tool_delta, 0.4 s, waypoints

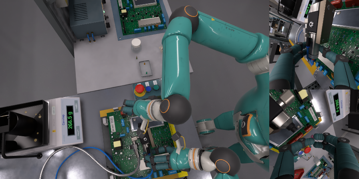R -26 581 136, -48 86 18, -82 -52 25, 0, tips 0 -8 129, 12 6 130, -12 5 129. L 38 618 -11, -81 59 6, 54 70 46, 22, tips 0 20 145, 12 -19 146, -12 -20 146. Camera 737, -2 93 35, 100 3 0

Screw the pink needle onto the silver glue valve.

R505495501500500500500t500502500i500497499m500501500 L500501500500501500485t500472486i500519493m500524489
